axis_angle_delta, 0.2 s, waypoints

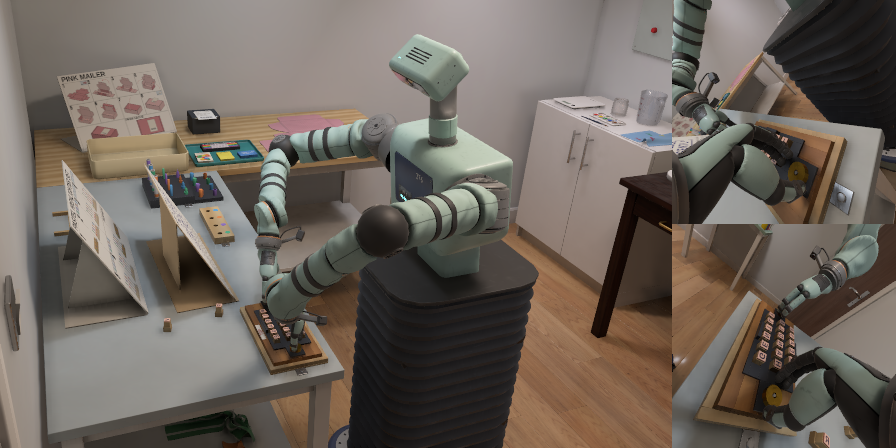R 419 -95 53, 0 -1 -100, 41 91 -1, 30, tips 12 18 104, 20 60 105, 6 61 105. L 420 104 54, 0 1 -100, 43 90 1, 30, tips 13 -18 104, 20 -60 105, 5 -61 105. Base. Camera 849 1286 970, -36 -82 -44, -93 37 5

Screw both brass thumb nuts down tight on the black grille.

right position: 0.2 -0.1 0.0; rotation: 0.10 0.01 1.00 5.0; gripper: 3.0; thumb: 0.1 0.0 0.0; index: 0.0 0.0 0.0; middle: 0.0 0.0 0.0
left position: -0.1 0.0 0.1; rotation: -0.08 0.01 1.00 5.2; gripper: 3.0; thumb: 0.0 0.0 0.0; index: 0.0 -0.1 0.1; middle: -0.1 0.1 0.0
